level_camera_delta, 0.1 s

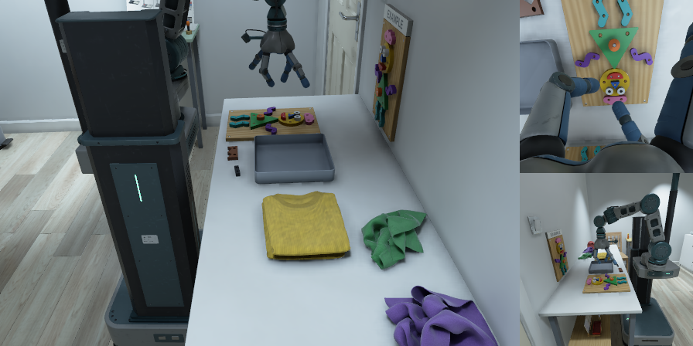R 42 471 1302, 0 100 0, 74 0 67, 34, tips 0 -27 157, 124 0 138, 0 26 158, -124 0 138. Base. Camera 644, -2 54 84, 100 3 0

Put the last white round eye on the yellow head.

done
